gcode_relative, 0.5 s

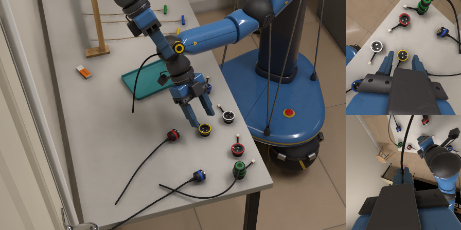R 741 -6 325, 4 61 -79, -65 -59 -49, 8. L 692 67 61, 16 52 -84, 96 -28 0, 52. Camera 1650 583 1311, -56 -36 -75, -50 87 -4

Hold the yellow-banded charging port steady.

T1 G91 G1 X0.0 Y-0.1 Z0.0 A0.0 B0.0 C0.0 S0.4
T2 G91 G1 X-0.6 Y0.2 Z-0.4
